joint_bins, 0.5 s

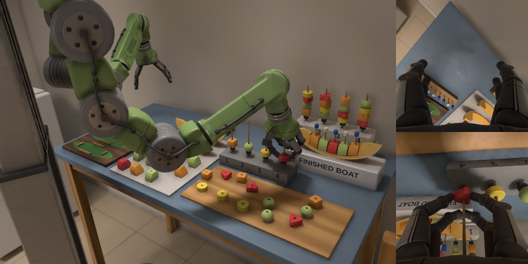R joints 5 2 31 84 152 119 21, 581 -185 83, 34 18 -92, -47 88 0, 27, tips 18 -21 146, 18 22 146, -18 7 142, -18 -7 142. L joints 45 -24 73 79 115 155 -128, 362 479 175, 15 14 -98, 94 -31 10, 126, tips 18 74 147, 18 -74 147, -18 -74 147, -18 74 147. Torso joints 717. Base. Camera 37 -910 583, 31 85 -43, 92 -38 -8

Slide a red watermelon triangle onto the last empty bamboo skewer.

128 127 128 129 128 128 128 79 128 123 128 128 133 128 128 141 131 128 115 131 128 128 128 128 128 128 128 255 128 128 128 128 128 128 128 128 128 128 128 128 128 128 128 128
